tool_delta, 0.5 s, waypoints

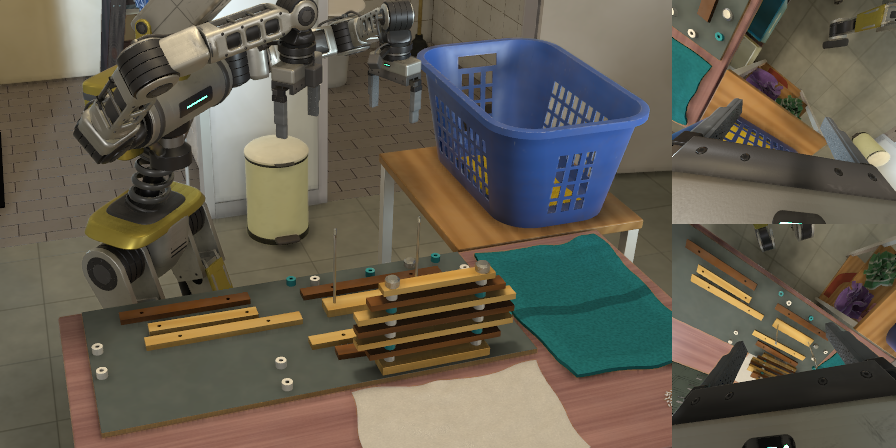R -66 736 1718, 0 100 0, 46 0 89, 110. L 131 833 2012, 0 100 0, -68 0 73, 110. Base. Camera 1112, 0 49 87, 100 -1 0

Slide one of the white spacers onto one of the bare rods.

R484459547497514542500 L518444536502515467500 B500500500
